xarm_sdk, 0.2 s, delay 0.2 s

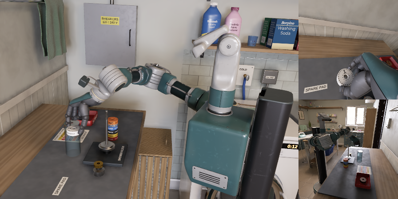R 494 157 174, 4 33 -94, 99 -14 0, 27, tips 15 16 124, 15 73 125, 7 45 63, -10 42 56, -22 41 51. Base. Camera -74 754 580, 41 -84 -34, -89 -45 5
arm.set_servo_cartesian([493.6, 156.9, 173.9, -179.7, -19.7, 81.7])
arm.set_gripper_position(243)
arm.move_thumb(14.8, 16.4, 124.3)
arm.move_index(15.2, 73.1, 125.4)
arm.move_middle(6.6, 44.6, 62.6)
arm.move_ring(-9.9, 41.5, 56.4)
arm.move_little(-22.0, 41.5, 51.2)
base.move(0.0, 0.0, 0.0)

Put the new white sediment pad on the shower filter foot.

arm.set_servo_cartesian([471.1, 71.5, 225.1, -179.6, -19.4, 83.7])
arm.set_gripper_position(112)
arm.move_thumb(16.3, 31.4, 122.1)
arm.move_index(16.8, 58.7, 122.2)
arm.move_middle(6.6, 44.6, 62.5)
arm.move_ring(-10.3, 42.8, 55.6)
arm.move_little(-21.3, 40.9, 51.6)
base.move(-0.2, 0.1, 0.0)
